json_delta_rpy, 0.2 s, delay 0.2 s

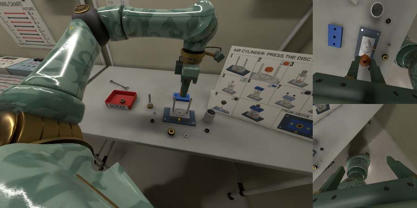R 463 -228 264, 0 0 -100, 0 -100 0, 110. L 497 194 148, 0 1 -100, -85 -53 -1, 26. Base. Head 42 44. Camera 181 54 396, 54 48 -69, 67 -75 0

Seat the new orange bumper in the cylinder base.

{"left": {"position": {"x": 0.2, "y": -0.8, "z": -30.3}, "grip": 0.00}}
